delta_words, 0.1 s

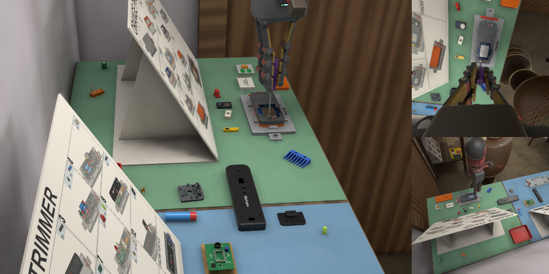R 138 498 1010, 0 100 0, 96 0 29, 14. Base. Camera 1418, 1 53 85, 100 -2 0

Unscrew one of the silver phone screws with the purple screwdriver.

R left 1 down 1 away 1 cw 31 close 9 B500500500
